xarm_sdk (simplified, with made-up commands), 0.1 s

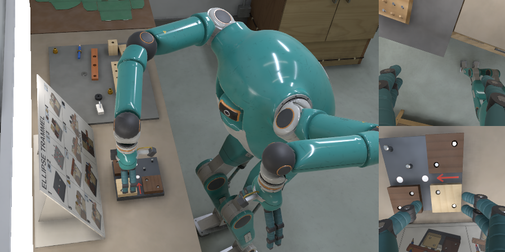R 549 96 58, -1 -1 -100, 26 97 -1, 65, tips 0 -42 146, 12 41 147, -12 40 147. L 353 463 238, 0 0 -100, 0 -100 0, 126, tips 0 75 145, 12 -74 147, -12 -74 147. Base. Camera 930 986 1339, -37 -57 -73, -89 46 9
right.set_servo_cartesian([549.3, 95.8, 58.2, -179.5, -0.2, 164.8])
right.set_gripper_position(438)
right.move_thumb(0.0, -41.6, 145.5)
right.move_index(11.5, 40.5, 146.7)
right.move_middle(-11.5, 40.5, 146.7)
left.set_servo_cartesian([352.9, 463.3, 237.9, -180.0, 0.0, 0.0])
left.set_gripper_position(850)
left.move_thumb(0.0, 75.1, 145.5)
left.move_index(11.5, -74.1, 146.6)
left.move_middle(-11.5, -74.1, 146.5)
base.move(0.0, 0.0, 0.0)

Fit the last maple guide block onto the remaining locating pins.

right.set_servo_cartesian([535.7, 61.8, 76.2, -179.5, -0.2, 165.3])
right.set_gripper_position(444)
right.move_thumb(0.0, -42.1, 145.5)
right.move_index(11.5, 41.0, 146.7)
right.move_middle(-11.5, 40.6, 146.7)
left.set_servo_cartesian([352.8, 462.8, 238.1, -180.0, 0.0, 0.0])
base.move(-0.1, -0.1, 0.0)
